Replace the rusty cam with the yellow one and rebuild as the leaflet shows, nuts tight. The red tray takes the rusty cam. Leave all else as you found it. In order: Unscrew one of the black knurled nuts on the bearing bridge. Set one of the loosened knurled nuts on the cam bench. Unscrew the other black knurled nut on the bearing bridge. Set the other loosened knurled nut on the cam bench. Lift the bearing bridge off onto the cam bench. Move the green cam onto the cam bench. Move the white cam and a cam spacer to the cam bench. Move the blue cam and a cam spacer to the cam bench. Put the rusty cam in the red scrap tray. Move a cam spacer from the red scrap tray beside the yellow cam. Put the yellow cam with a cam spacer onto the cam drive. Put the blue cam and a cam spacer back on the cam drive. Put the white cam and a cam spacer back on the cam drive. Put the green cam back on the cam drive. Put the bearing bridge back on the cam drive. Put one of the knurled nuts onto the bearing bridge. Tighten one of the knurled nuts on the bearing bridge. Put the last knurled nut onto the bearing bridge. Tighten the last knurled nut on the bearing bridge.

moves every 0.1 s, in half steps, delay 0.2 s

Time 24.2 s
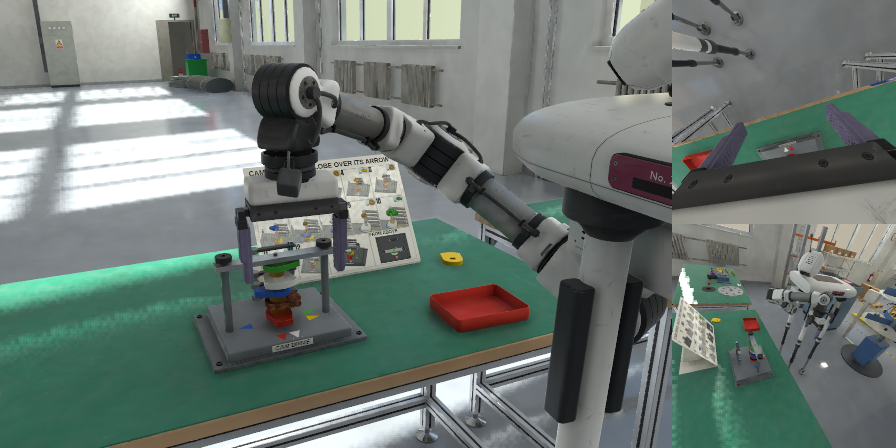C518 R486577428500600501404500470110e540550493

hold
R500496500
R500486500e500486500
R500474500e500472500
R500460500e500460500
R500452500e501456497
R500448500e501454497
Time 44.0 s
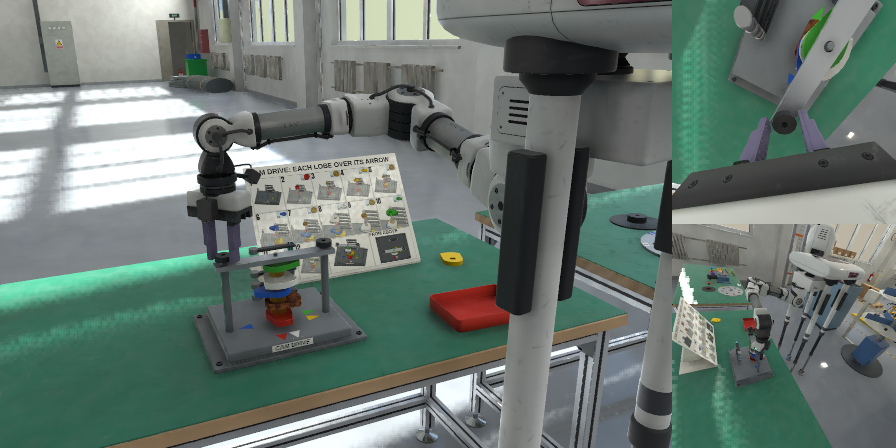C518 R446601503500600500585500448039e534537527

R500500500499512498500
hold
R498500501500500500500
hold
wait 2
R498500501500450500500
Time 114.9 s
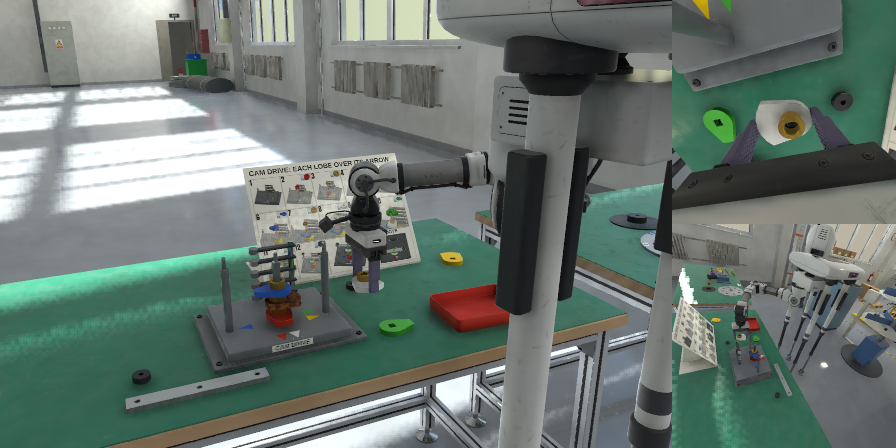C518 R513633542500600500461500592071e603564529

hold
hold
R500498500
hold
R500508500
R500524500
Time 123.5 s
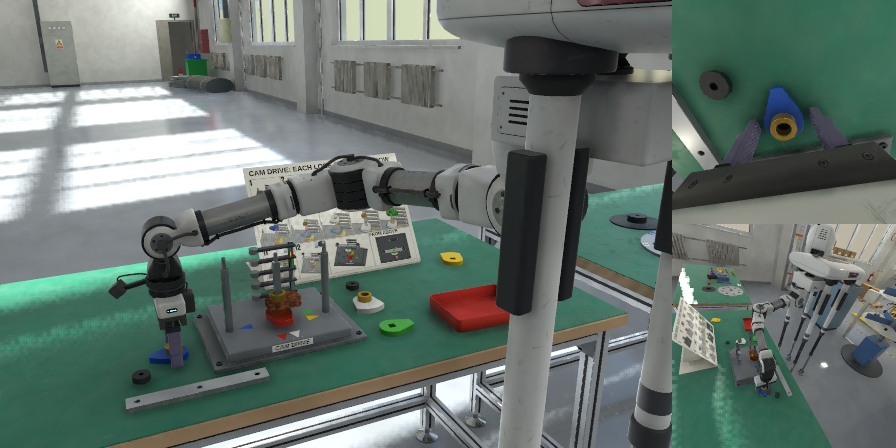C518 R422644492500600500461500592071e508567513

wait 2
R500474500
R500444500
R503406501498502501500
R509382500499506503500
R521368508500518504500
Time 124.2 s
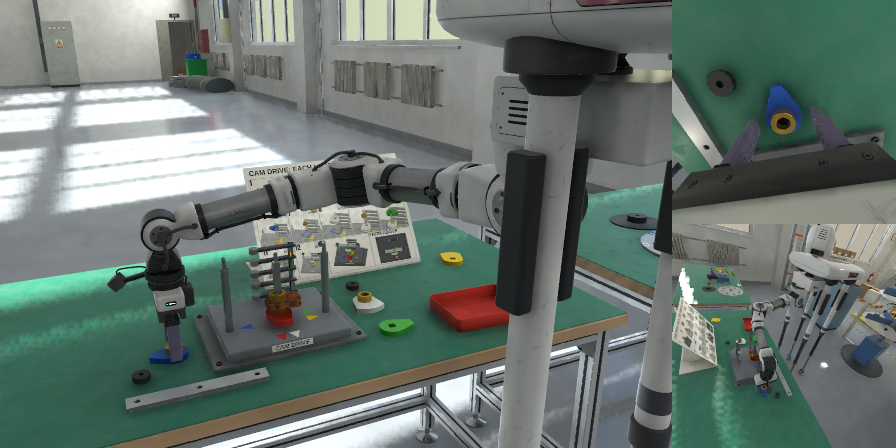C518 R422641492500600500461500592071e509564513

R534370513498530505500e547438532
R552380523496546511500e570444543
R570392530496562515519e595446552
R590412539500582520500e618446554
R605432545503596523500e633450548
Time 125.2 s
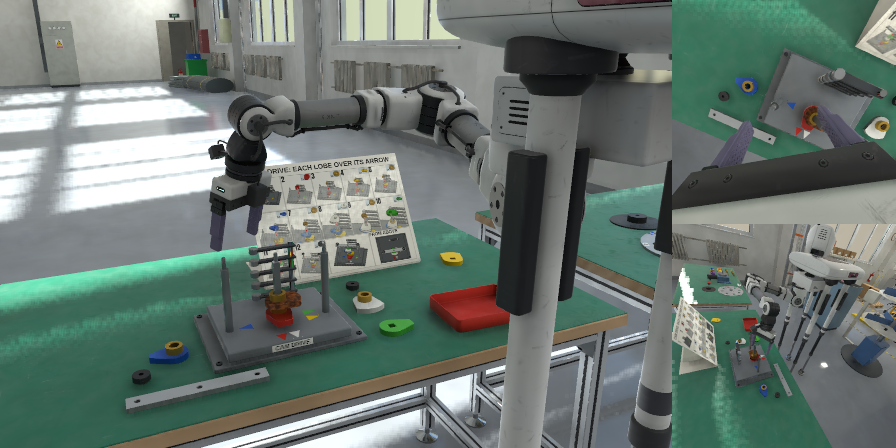C518 R455591506478596517559499581090e551535531

R547564521509542505500
R520586511504520500500
R506596504
R500586500
R499568498
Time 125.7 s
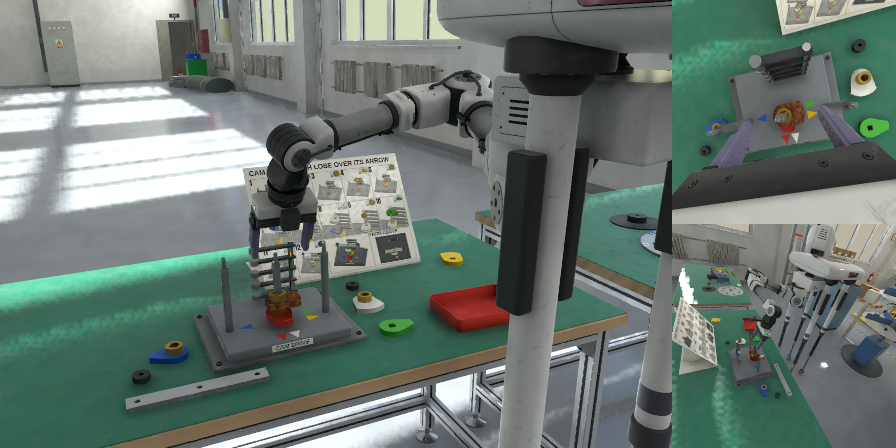C518 R471600513483591537592501540090e560533532

R500538500
hold
hold
hold
hold
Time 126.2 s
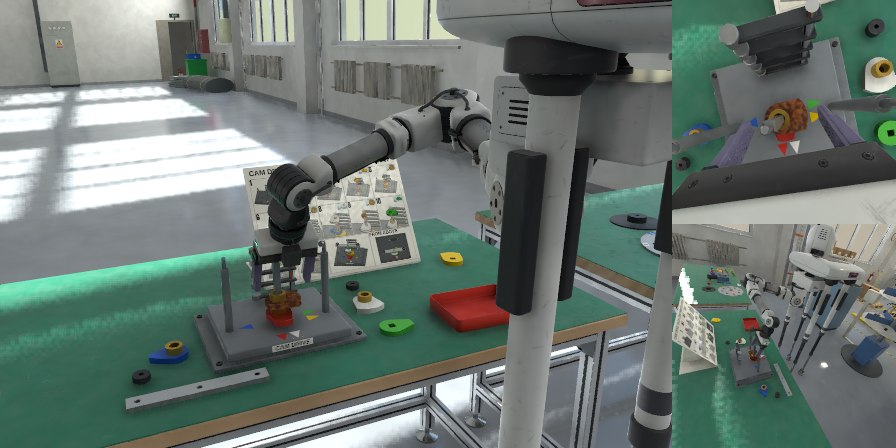C518 R471617513484591538592500539090e557540533

R500522500
R499544498500498500500
R499548498
R498534501
R500518500
hold
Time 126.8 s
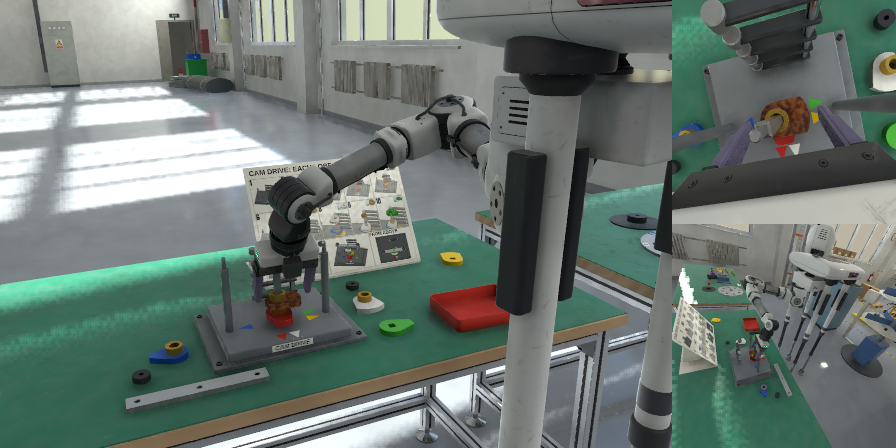C518 R471623513484591537592500540090e556543534

hold
R501498502500500500465
R501500502
hold
R500502500
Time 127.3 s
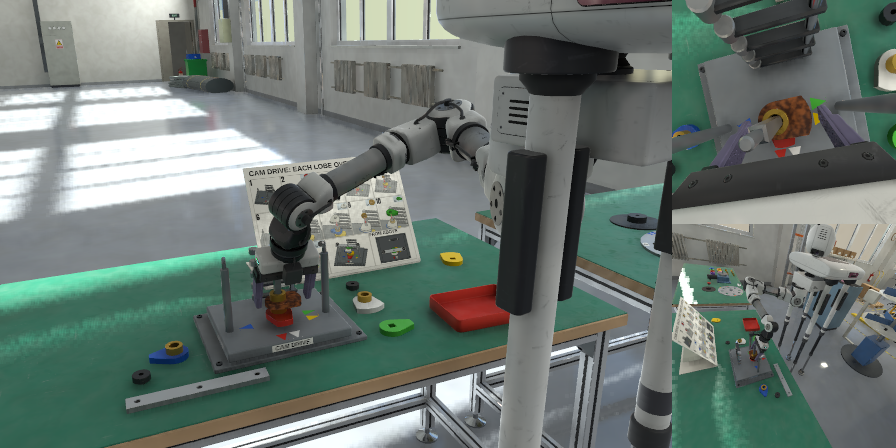C518 R471626513484591537592500540090e556545534

hold
hold
hold
hold
R499474498
R499446498
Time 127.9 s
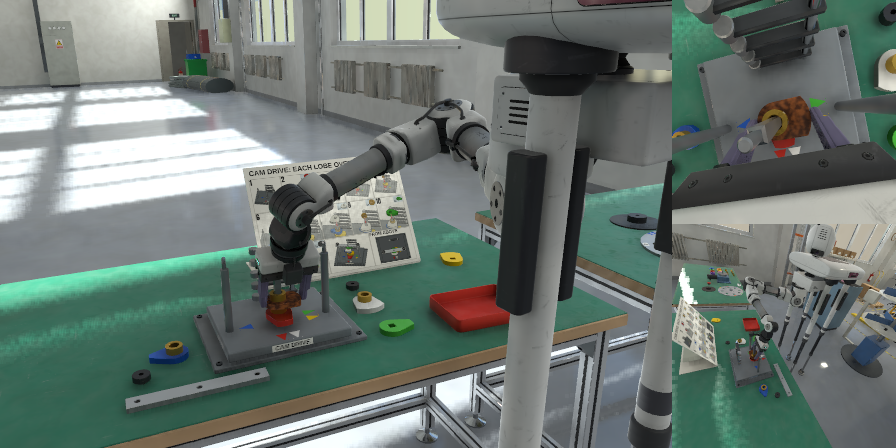C518 R471626513484591537592500540071e556545534

R499420498
R499408498
R499404498
R499402498
R504402498500496500500
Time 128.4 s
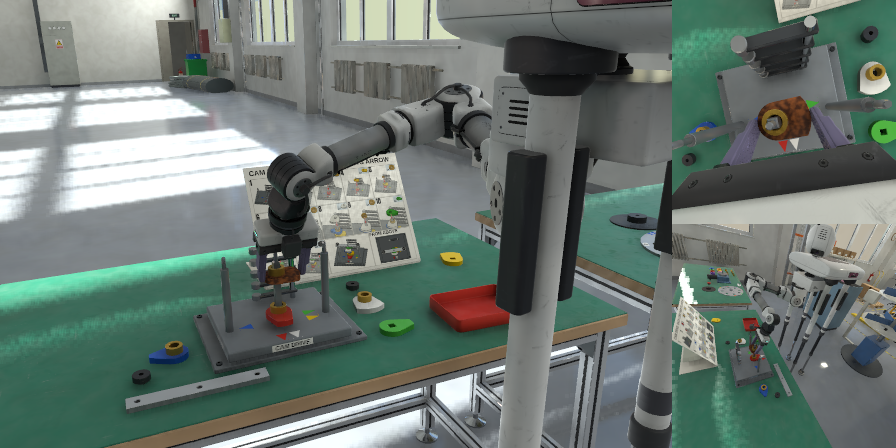C518 R471612513484591538592500540071e558537533

R515402500500488500500
R545420508500468500500
R578446513500446500500
R607484520499426503500
R622514522499414503500
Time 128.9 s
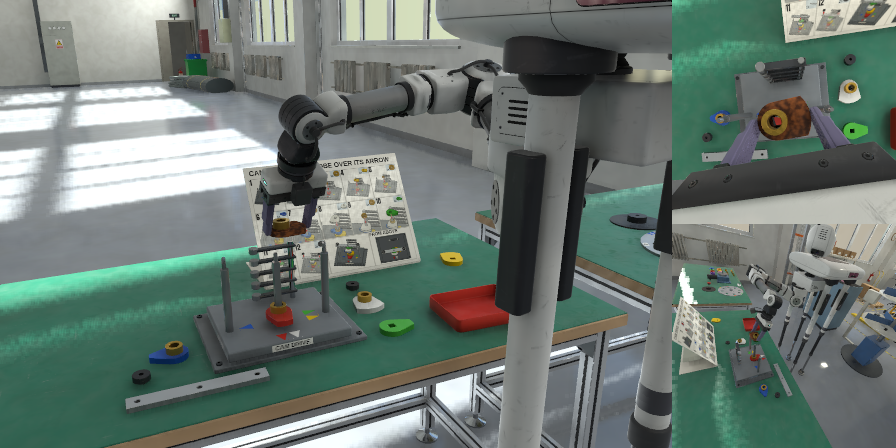C518 R475589514481591535587500549071e569527531

R624536521501412502500
R618546519500416500500
R616550518500418500500
R615550521500418500500
R615552521501418502500
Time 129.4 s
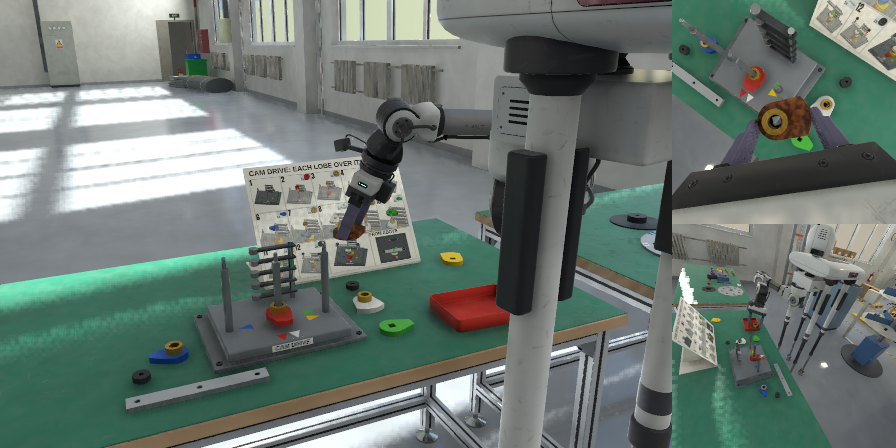C518 R504592519462591514534500594071e616546522

R616554520501416502500
R620558519500414500500
R624558521500412500500
R625558521500410500500
R625560521502410499500
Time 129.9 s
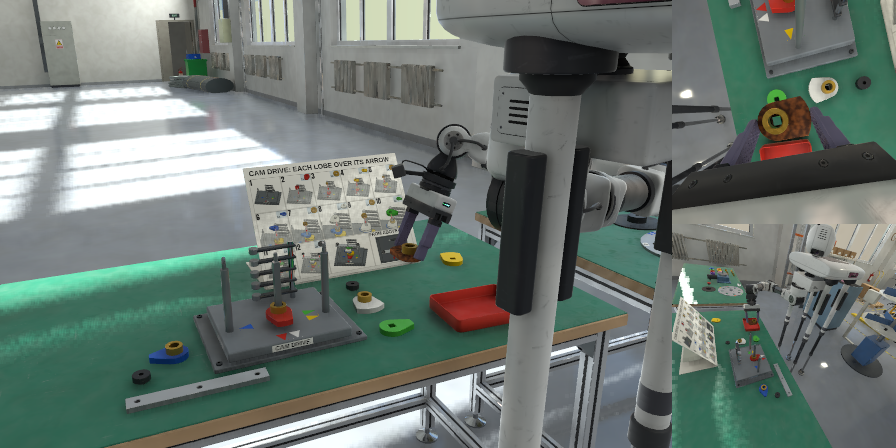C518 R537608525463591482455500589071e640568501

R621562520501412497500
R614568519501418497500e507486492
R591570516499434498500e507476497
R557564510499460498500
R524548505501482497500
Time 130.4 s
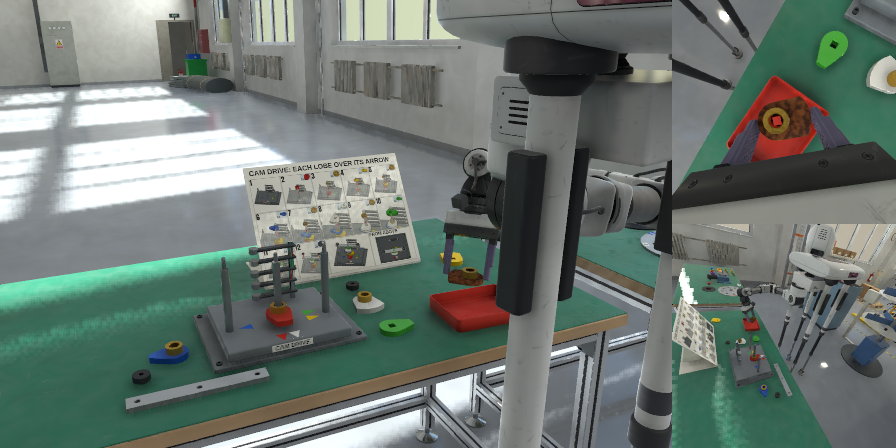C518 R567624530485591462406499534071e644574493

R505524502
R501506502
R500498500
hold
R500504500
R501518502
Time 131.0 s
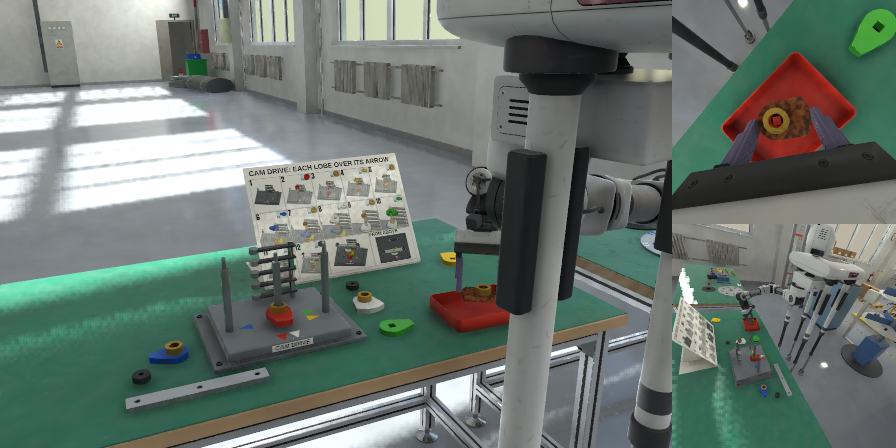C518 R572633531491592461402500522071e644573493

R503532503498500501500
R503538503
R503532503
R501520502
R500510500502500499519
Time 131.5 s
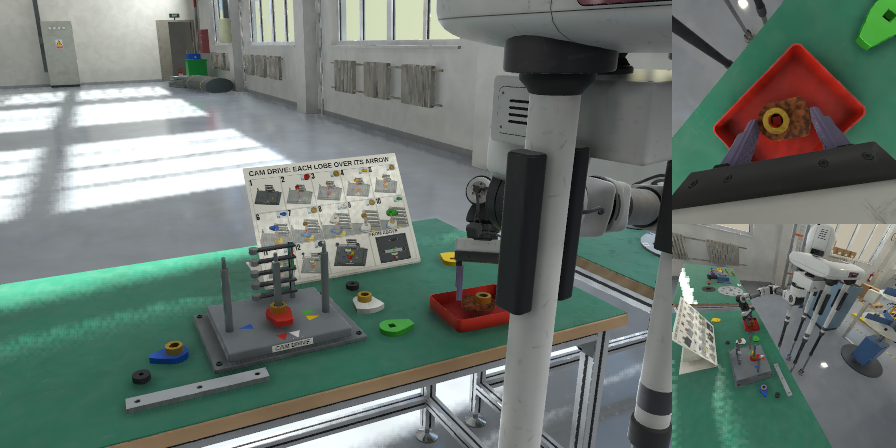C518 R573637531491591460402500522071e644576493

R500504500
hold
hold
hold
hold
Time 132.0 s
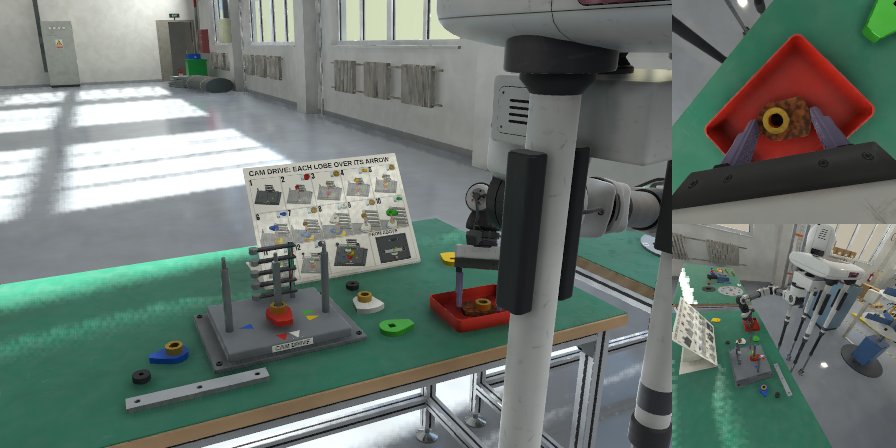C518 R573641532491592461402500522072e643577493

hold
hold
R500486500
R502476499
R507478492
R511490486
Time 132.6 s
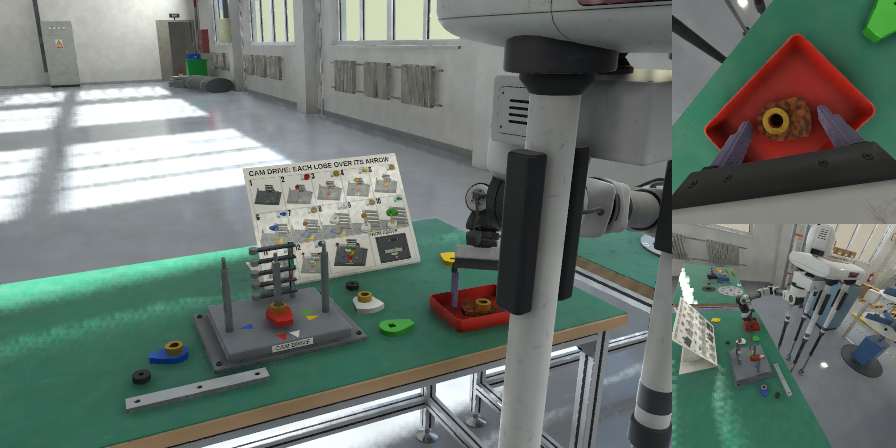C518 R573641531491591460402500522090e643577493

R509496490
hold
hold
R500500500498500501460
R500500500498500501460
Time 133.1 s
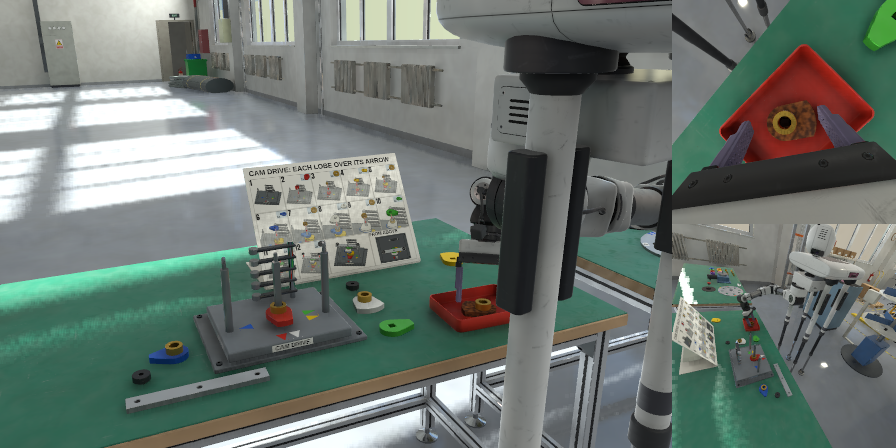C518 R574638530491592461402500522090e645575491

R500502500500500500460
hold
hold
R500500500500500500460
R500500500500500500460
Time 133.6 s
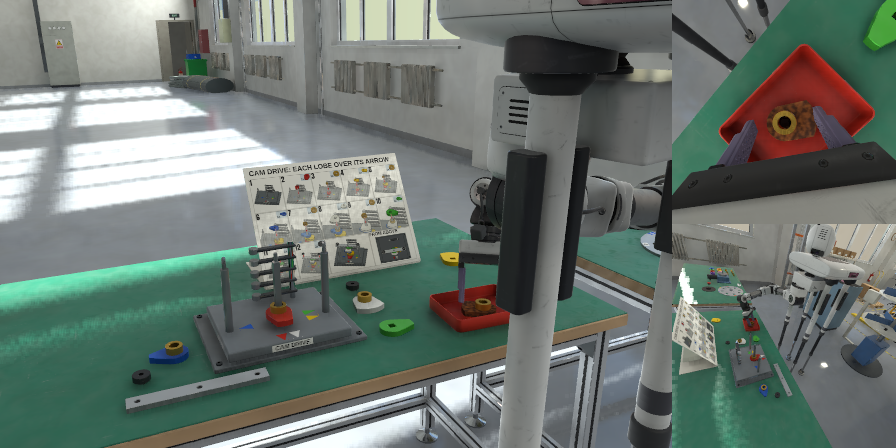C518 R574638530491591460402500522071e645575491

R500500500500500500465
hold
hold
hold
hold
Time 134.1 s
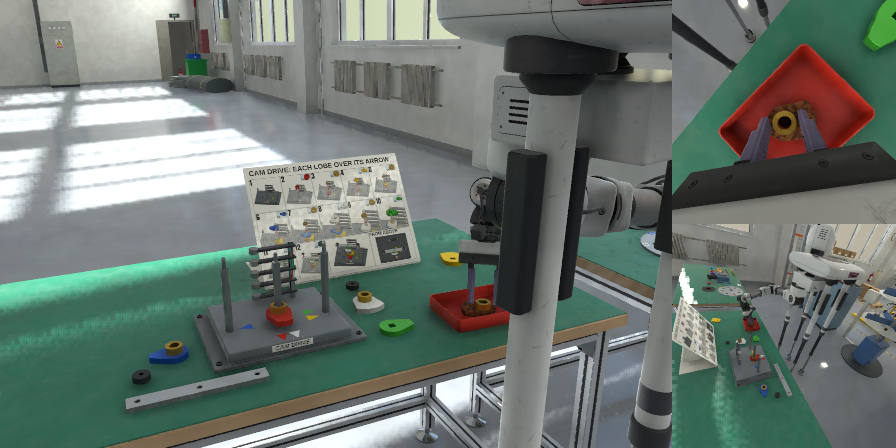C518 R574638530491591460402500522032e645575491

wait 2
R500476500
R500452504500502500500
R500440524500512500500
R498446549500524500500
R497462587500542500500
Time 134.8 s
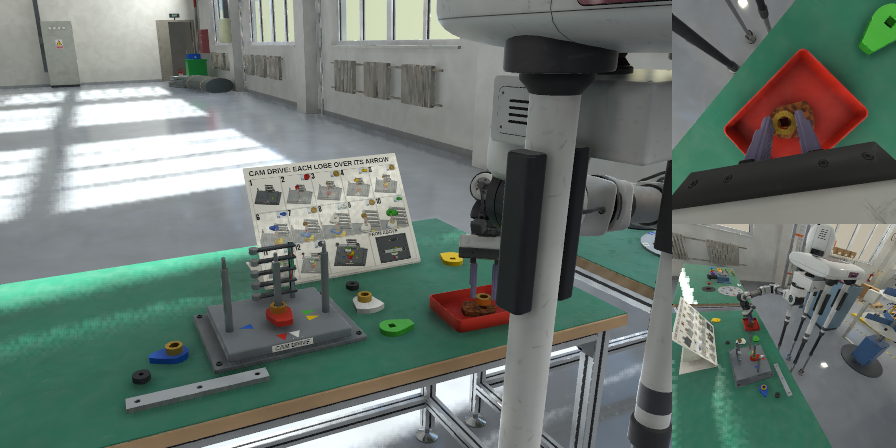C518 R574633530491591461403500523031e645573491

R497478615500558500500
R497490631501566502500
R496494633501566502500
R496494633500568500500
R497494635502568499500
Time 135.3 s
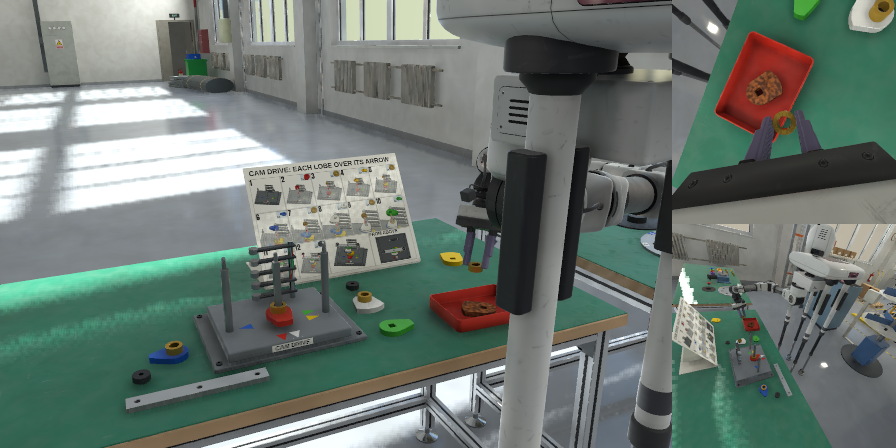C518 R574625553476591466419500558031e641569499

R497494635502568499500
R497496635502568499500
R496500629502566499500
R496508618502560499500
R498522584502542499500
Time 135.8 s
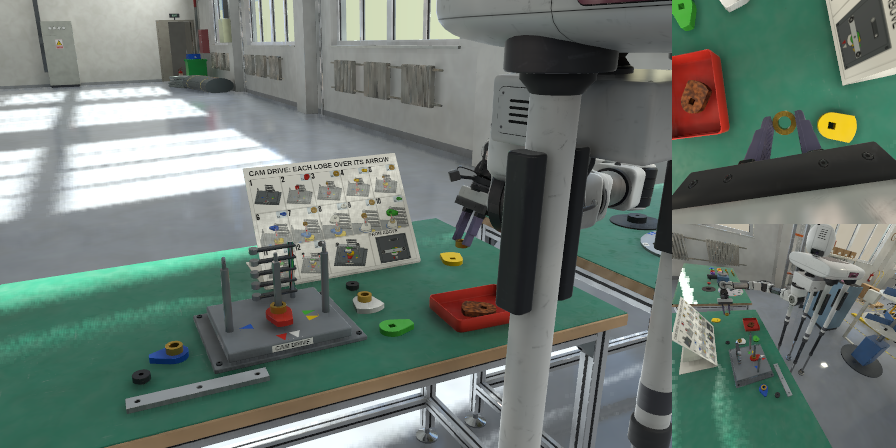C518 R572623587462591485465501594031e630568512

R501534550502524499500
R501528522502512499500
hold
hold
hold
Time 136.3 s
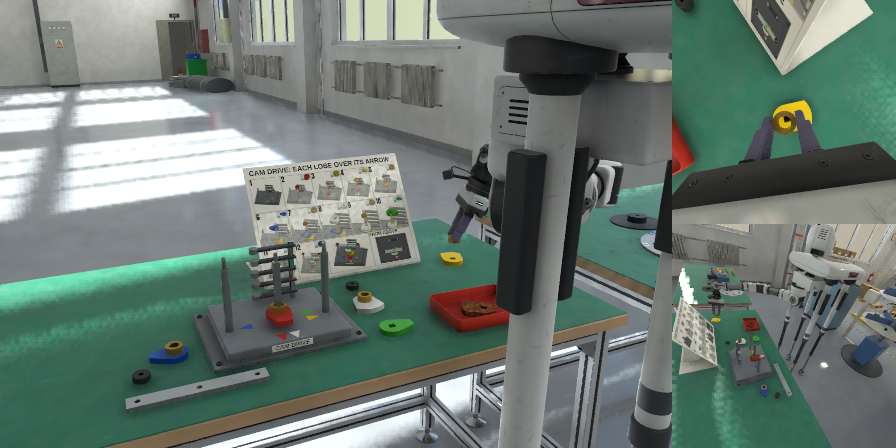C518 R572628605459591498497501600031e620570519

R499516498
R499534498
R501548497
R501548497
R499536498
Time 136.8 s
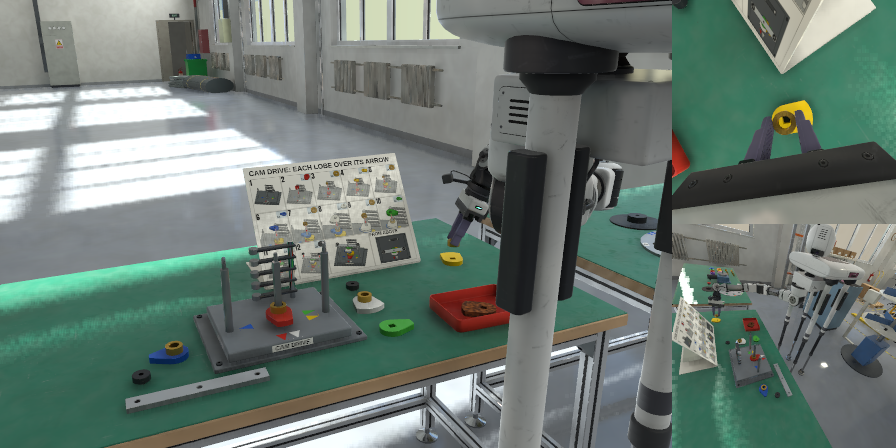C518 R572632605459591499498500600031e620571519

R500520500500500500540
R500508500500500500540
R500504500500500500540
R500502500500500500540
R500502500500500500540
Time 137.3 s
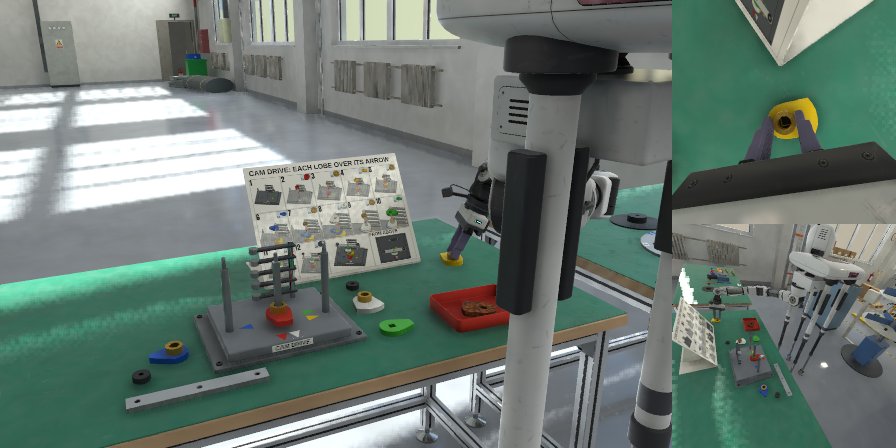C518 R572640605459591499498500600031e619575519

R500500500500500500540
R499498498500500500528
hold
R500500500
hold
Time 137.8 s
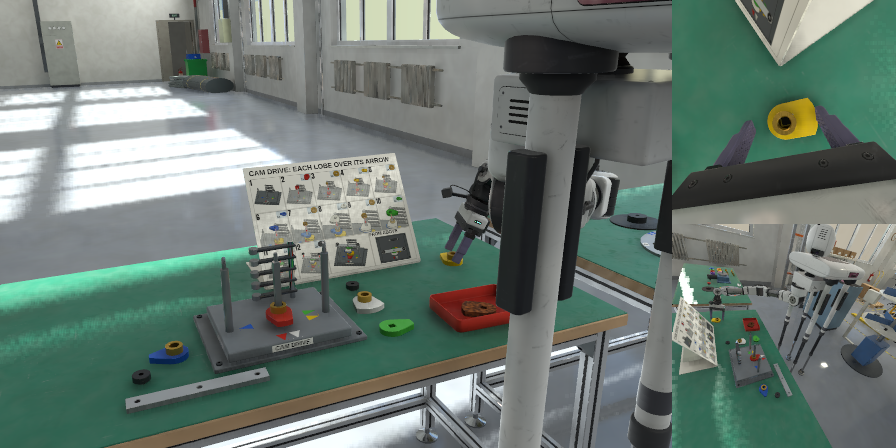C518 R571640605459591499498500600090e619575519

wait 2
R504504509
R507510516
R507514515
R502514505
R501510502
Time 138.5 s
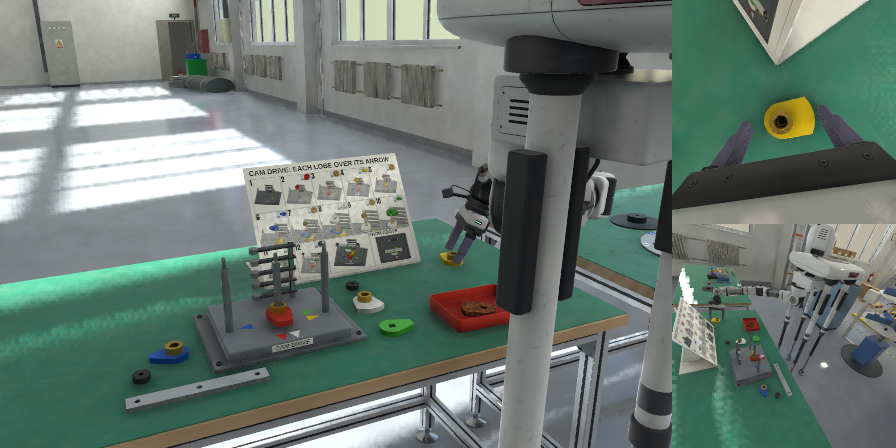C518 R572641606459591499498500600090e617576520

R500504500
hold
R500500500502500499465
hold
hold
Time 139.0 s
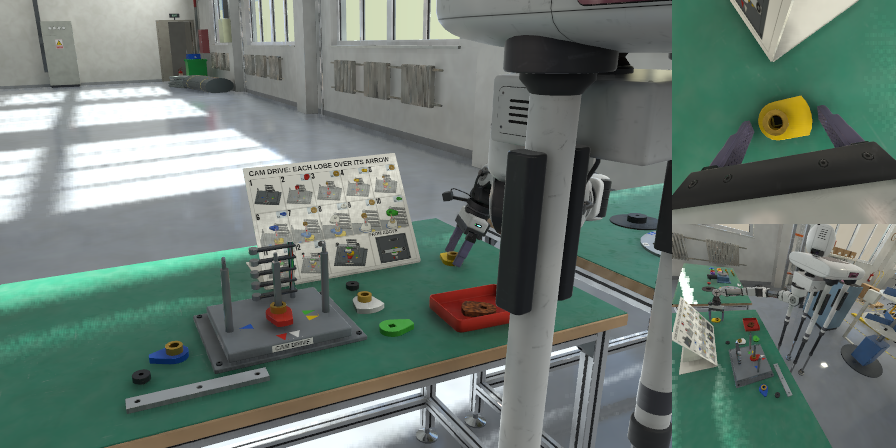C518 R572643607459591499497500600090e616577520

R500502500
hold
hold
hold
hold
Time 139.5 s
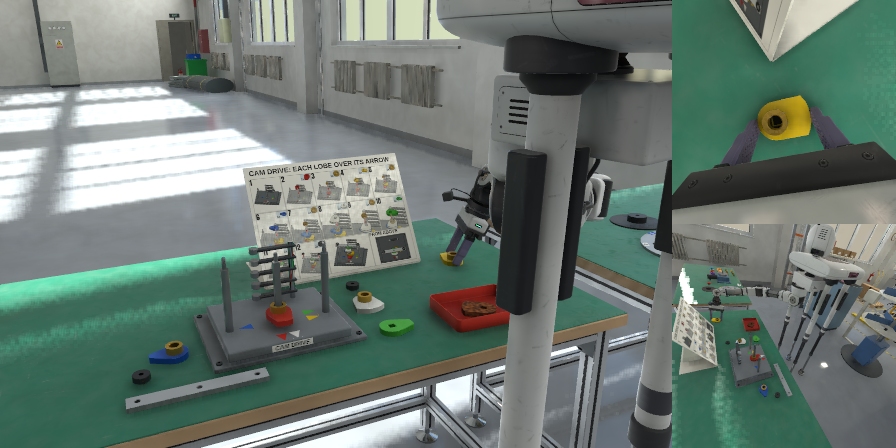C518 R572643607459591499498499600071e617577520

R500474500
R497446497
R486422489500504500500
R470416472498510501500
R443424446498518501500
R418438425498526501500
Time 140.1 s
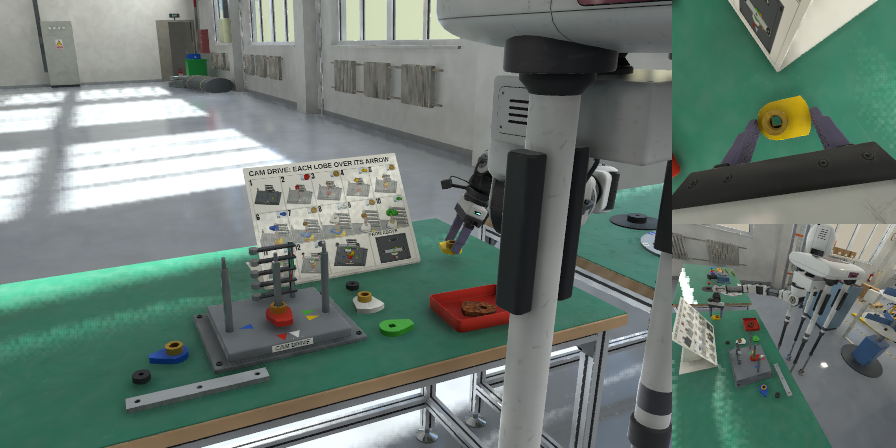C518 R571632606460592500500500600071e619572519

R405450411498530501500e545480464
R403452410498532501500
R403454410498532501500
R404452412498532501500
R404454412500532500500
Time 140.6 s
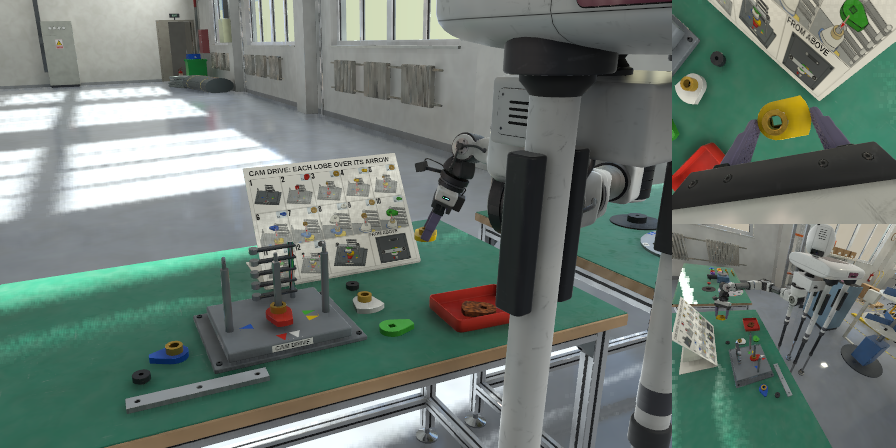C518 R549618586461592510524500597071e631565511

R403454410500534500500e488458512
R401454411499534503500e473460523
R404452412499532503500
R403454410498532501500
R403454410500532500500
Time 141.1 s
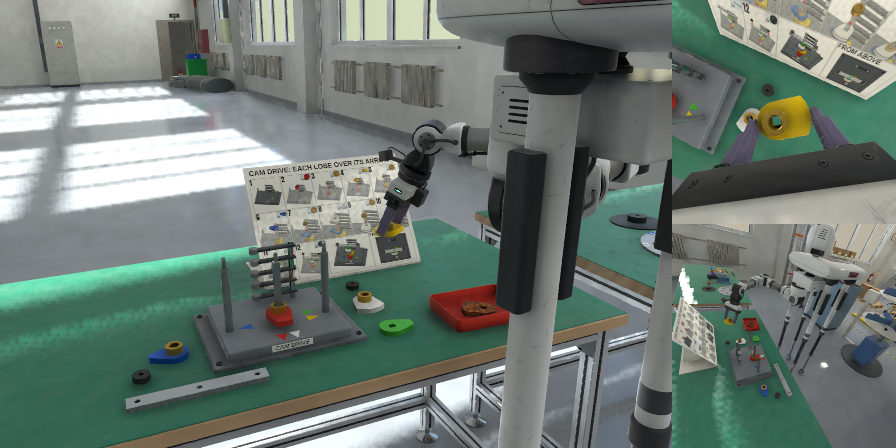C518 R525606563465591521551500586071e629554513

R402454412500534500500
R404454412500534500500
R404452412498532501500
R403454410498532501500
R403458410500534500500
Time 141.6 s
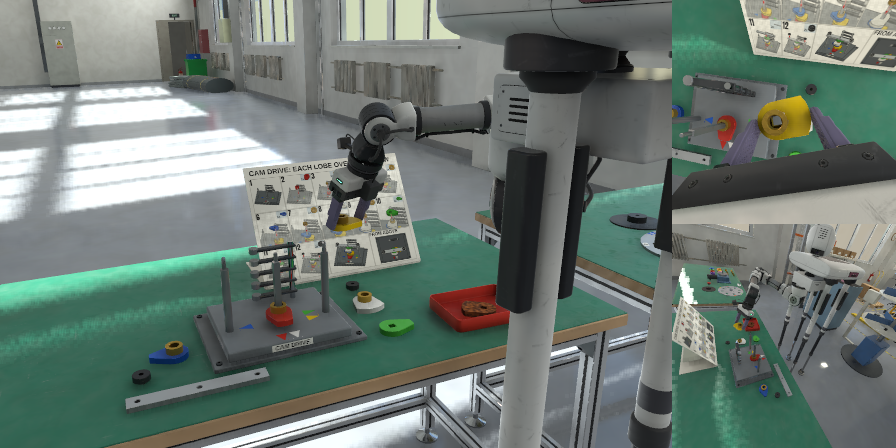C518 R500594540473591531574499567071e609539524

R403466410500534500500e349472524
R410490417500530500500e353506520
R422516429500526500500e370516512
R450538457500516500500
R477544478500508500500
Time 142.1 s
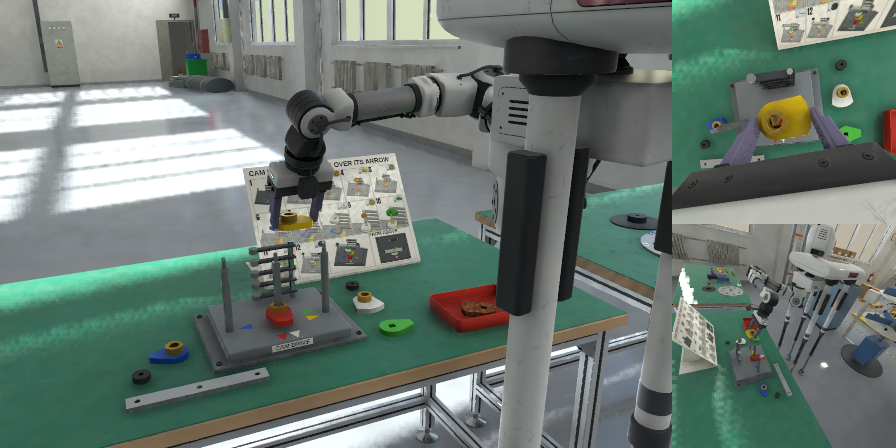C518 R476588518483591537590500544071e573530531

R495532494
hold
hold
hold
hold
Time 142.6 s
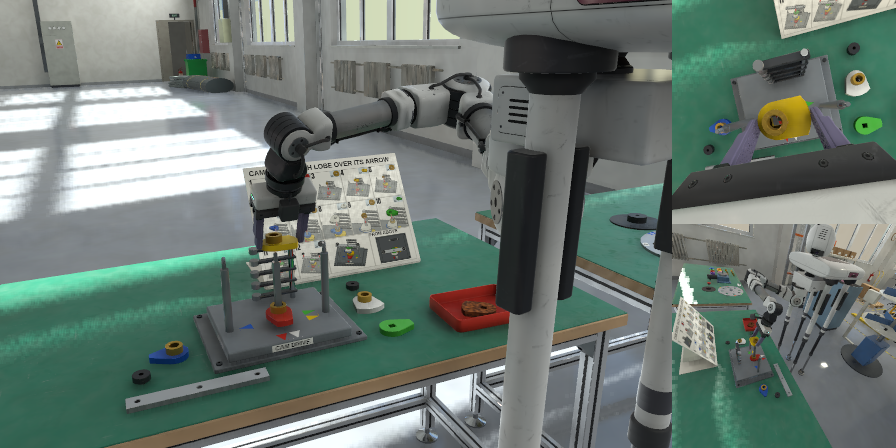C518 R471595513485591537592500539071e561533532

hold
R503498501
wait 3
R500512500501502502500
R499526498
R499536498
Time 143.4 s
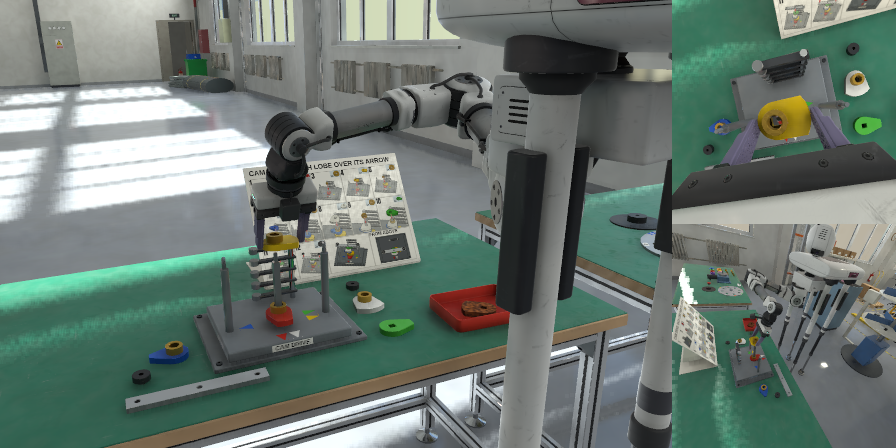C518 R471595513485592537592500539071e561533532

R500538500
R502540499
R502544499
R500560500
R499574498
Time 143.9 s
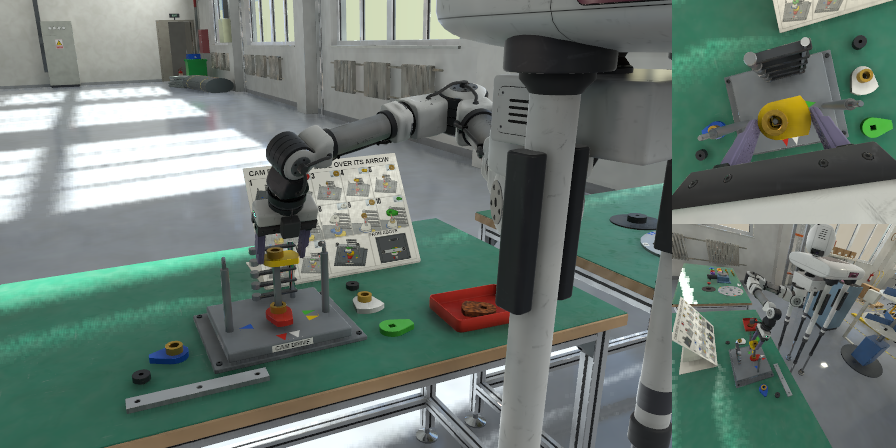C518 R471604513484591538592500538071e560537533

R500576500
R500568500500500500500
R500548500
R500528500500500500517
R500510500
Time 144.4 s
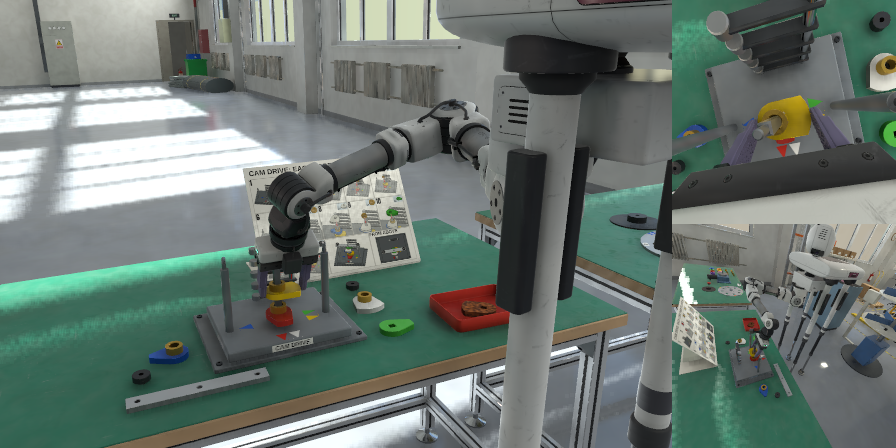C518 R471622513484591538592500538071e557546535

hold
R500504500
hold
hold
hold
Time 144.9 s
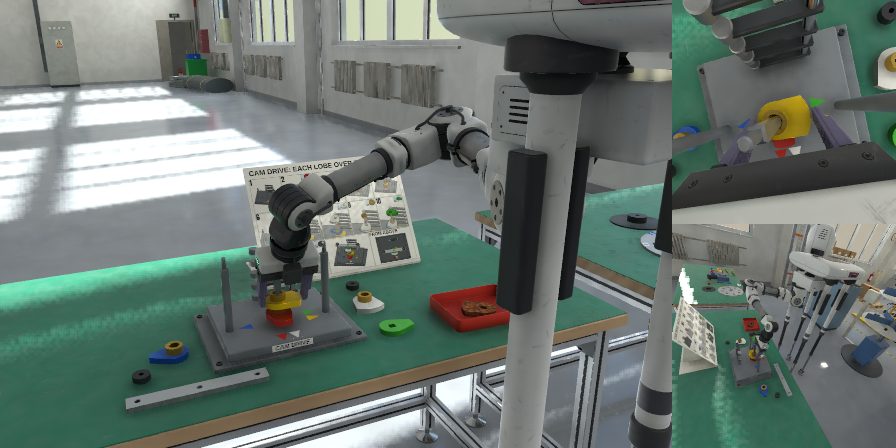C518 R471626513484591538592500538082e556548535

hold
R500474500
R500444500
R501408497
R501386497
R499372498500498500500
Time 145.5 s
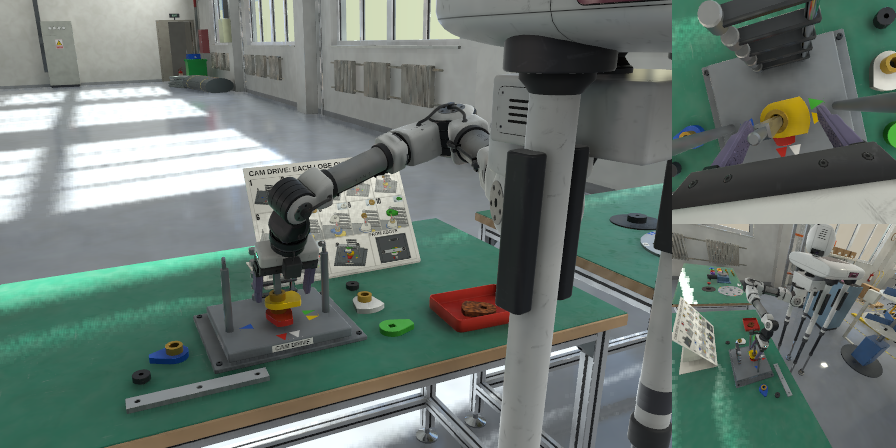C518 R471621513484591538592500538088e557546535

R492376497497492499500
R467400486494472496500
R441432476488450492483
R414472464484424488500
R395502455481408482500
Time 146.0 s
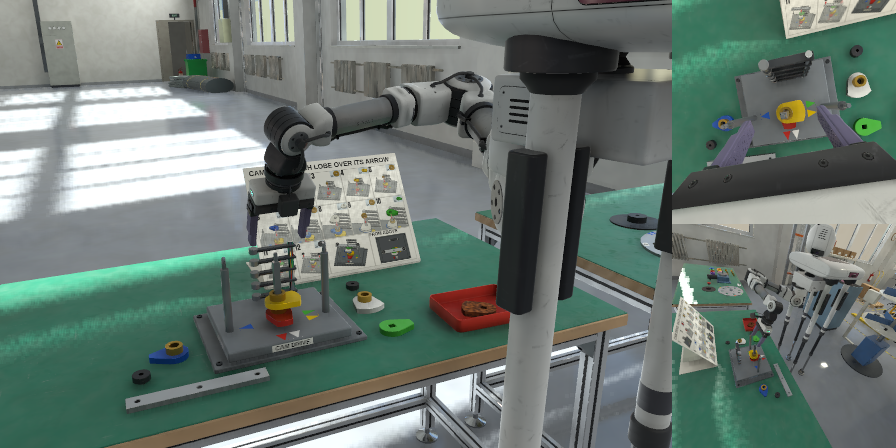C518 R470593512483592536591500542088e560532532

R387528452484398479500
R385544453486398478500
R392564454492404477500
R402580458497412479500
R418598464501426482500
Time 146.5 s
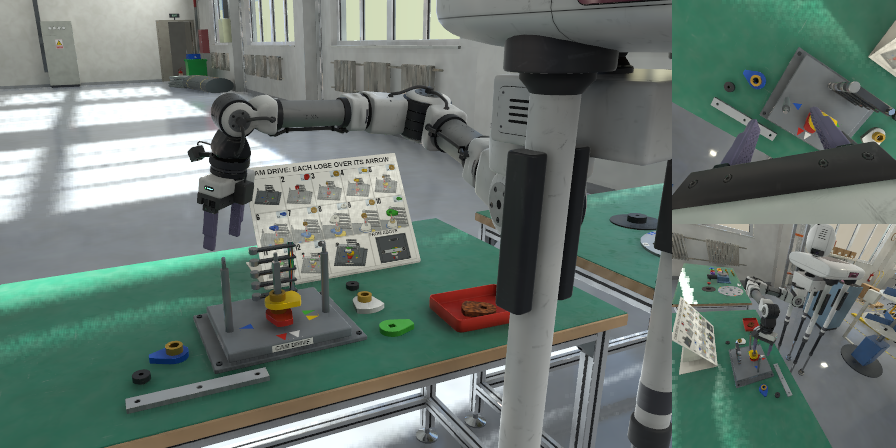C518 R446591502482598508538499592071e538540529

R433612473502440486500
R452622482503458492500
R469622490503472497500
R485602496504486498500
R495574498
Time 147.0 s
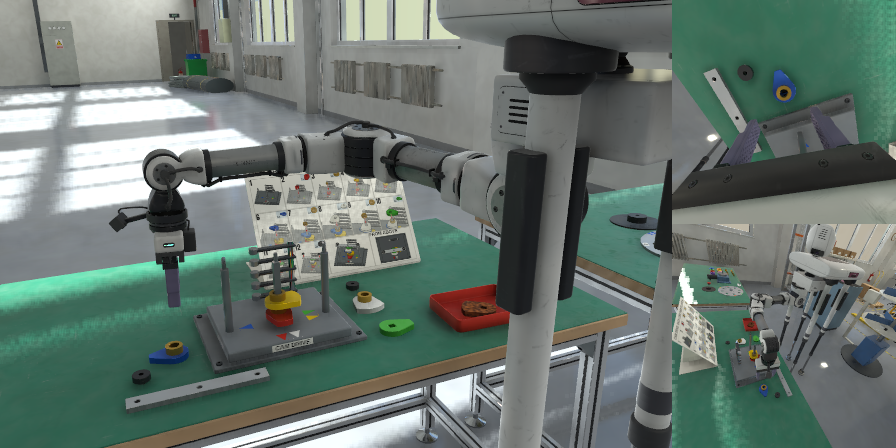C518 R424617492499600499470501595071e512554516

R500538500
hold
R501500502500500500500
hold
hold
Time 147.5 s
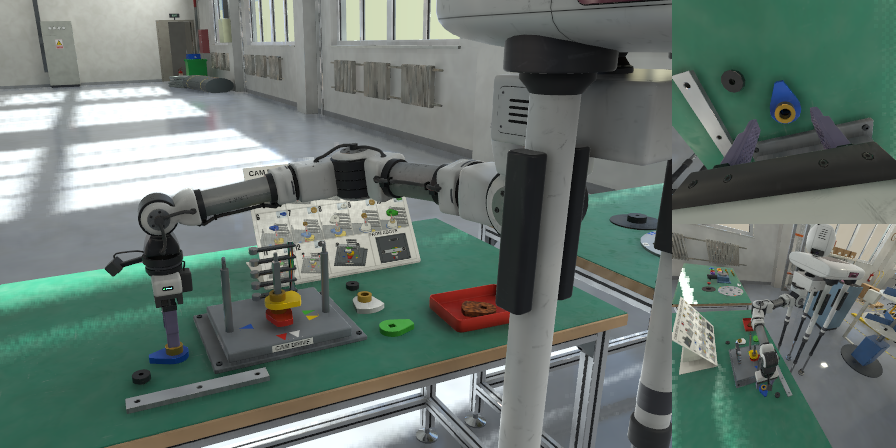C518 R422633491500600500464500593071e509562514

R500518500
R498534501
R498546501
R498542501
R500532500
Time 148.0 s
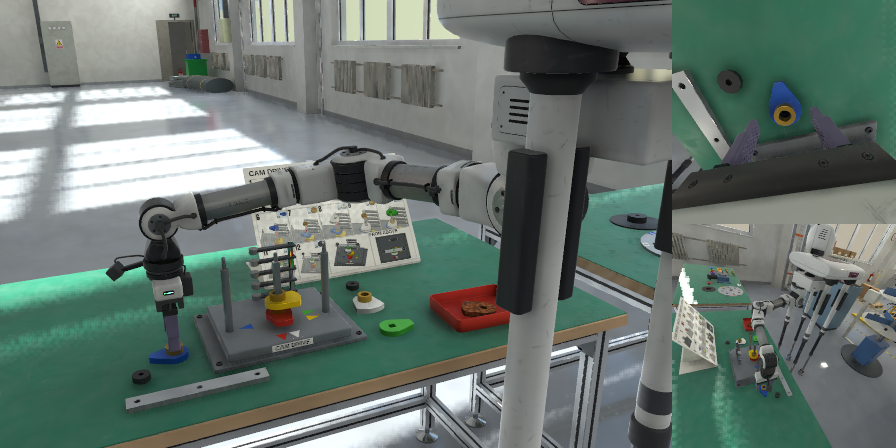C518 R422637492500600500464500593071e509564513

R500518500500500500464
R500508500
R500504500
hold
hold
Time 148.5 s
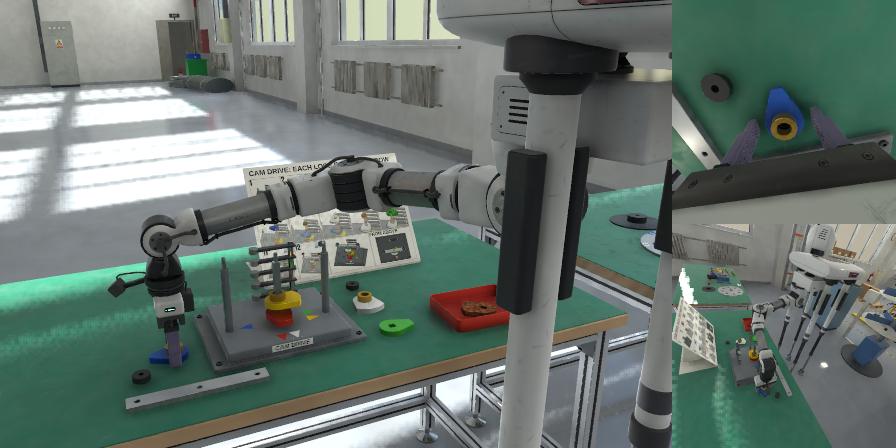C518 R422644492500600500464500593071e508567512

hold
hold
hold
R500478500
R500450500
R501410502
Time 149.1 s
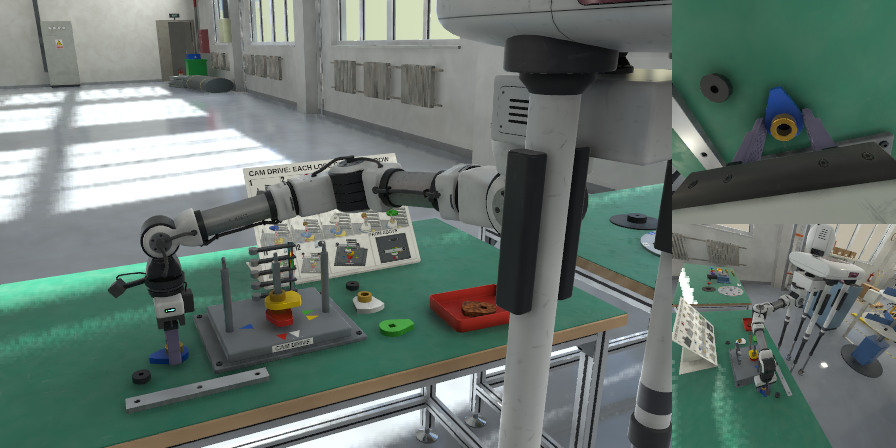C518 R422644492500600500464500593051e508567512

R505384502
R512370503
R520370506e523444516
R532374512e530444519
R543380518500498500500
